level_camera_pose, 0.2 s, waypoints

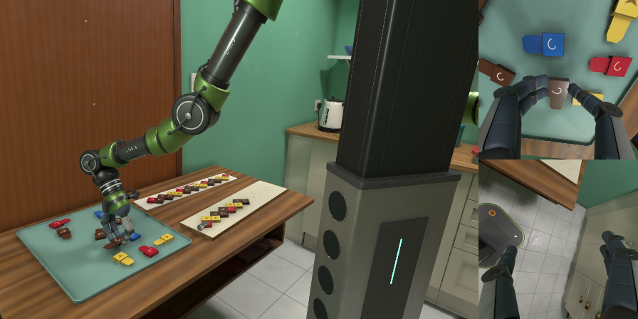R 409 326 981, -17 83 53, 26 -49 84, 126, tips 0 -75 146, 12 74 147, -12 74 147. L -335 530 813, 0 100 0, 83 0 -56, 28, tips 0 23 145, 12 -23 146, -12 -22 147. Base. Camera 570, 1 31 95, 100 -5 0
R602581495483583553526451584126t500500500i500500500m500500500 L416632453500600500583500444028t500500500i500500500m500500500 B500500500

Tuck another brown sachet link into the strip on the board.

R602581495483583553526452584126 L421627458493600502585507447014t500495499i500504499m500504499
